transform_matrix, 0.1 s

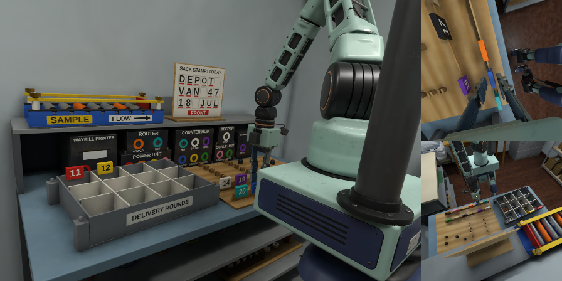R 366 -164 849, -1 0 -100, -100 2 1, 29. Base. Camera -196 522 1171, 75 -62 -23, -62 -78 9
matrix: -0.021 -1.000 -0.007 0.366 -1.000 0.021 -0.004 -0.164 0.004 0.006 -1.000 0.849; gripper: 0.029
base: 0.000 0.000 0.000

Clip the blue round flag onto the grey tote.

matrix: -0.022 -1.000 -0.005 0.366 -1.000 0.022 -0.006 -0.164 0.006 0.005 -1.000 0.839
